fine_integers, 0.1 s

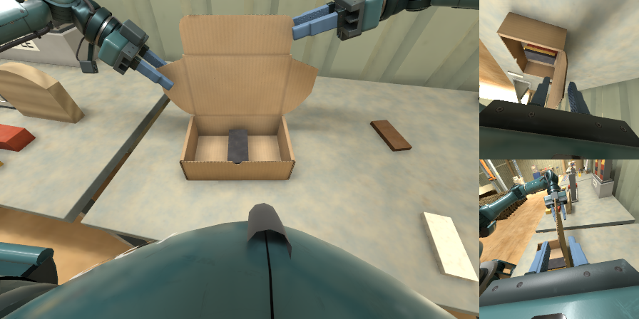R 538 -55 1131, -11 94 -31, 99 11 -2, 36. L 507 214 1031, 8 -70 -71, 99 13 -1, 36. Base. Head 6 51. Camera 105 8 1257, 62 7 -78, 11 -99 0
53775,-5463,113078,-13455,-14852,-9565,3647,50735,21444,103072,16287,18615,-6847,3590,0,0,0,1067,8914

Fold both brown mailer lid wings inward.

53721,-4966,113078,-13434,-14884,-9598,3647,50742,21426,103079,16288,18613,-6847,3590,-13,-10,-2,1072,8903
